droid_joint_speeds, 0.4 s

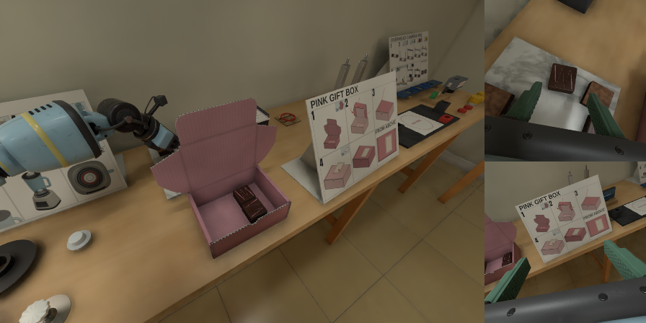R joints 20 56 73 137 -86 91 9, 350 -448 330, 88 23 -42, 26 -97 0, 110. L joints 113 41 -89 78 -87 48 -10, 696 192 92, 46 -45 -77, -70 -71 0, 68. Torso joints 384. Base. Head 0 43. Camera 206 0 472, 73 0 -68, 0 -100 0

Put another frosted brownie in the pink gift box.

[0.00, 0.00, 0.00, 0.00, 0.00, 0.00, 0.00, 0.00, -0.02, -0.03, 0.00, -0.05, 0.01, -0.02, -0.03, 0.38, 0.000, 0.000, 0.000, 0.000, 0.00, 0.00]
